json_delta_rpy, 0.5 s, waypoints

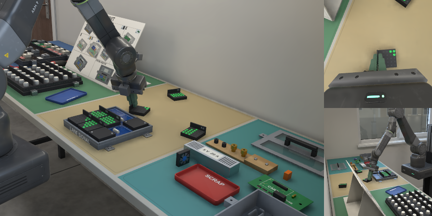R 596 -21 849, 41 13 -90, 30 -95 0, 3. Base. Camera -304 -827 1327, 74 56 -38, 62 -79 5

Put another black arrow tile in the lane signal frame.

{"arm": {"position": {"x": -8.8, "y": -0.4, "z": 54.2}, "rotation": {"roll": 0.1, "pitch": 0.2, "yaw": -12.6}, "grip": 0.00}, "base": {"forward": -0.2, "left": -0.2, "turn_left": 0.0}}
